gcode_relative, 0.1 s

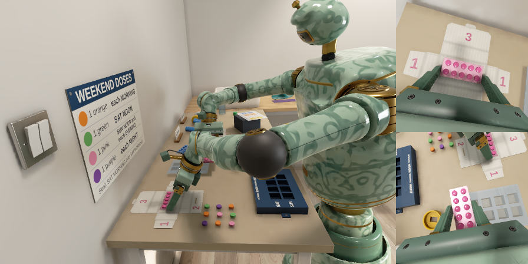R 506 -45 877, 1 50 -86, 100 0 1, 44. L 616 156 819, 49 0 -87, 0 -100 0, 97. Base. Camera 434 831 1283, 12 -93 -34, -99 -10 -8

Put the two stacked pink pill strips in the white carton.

T1 G91 G1 X0.0 Y0.0 Z0.0 A0.0 B0.0 C0.0 S41.0
T2 G91 G1 X0.0 Y0.0 Z0.0 A0.0 B0.0 C0.0 S107.3
